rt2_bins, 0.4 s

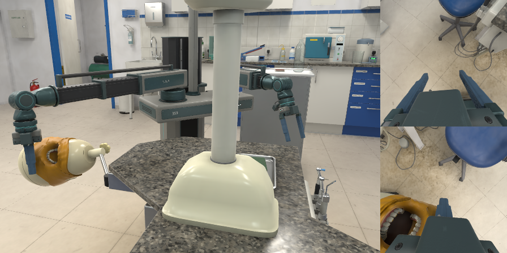R 352 -845 735, 13 -2 -99, -12 -99 0, 0. L 570 170 756, 42 1 -91, 0 -100 -1, 80. Camera 1397 -810 1160, -84 46 -28, 48 88 0

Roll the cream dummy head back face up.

0 122 128 135 123 91 128 255 128 128 128 128 128 128 0
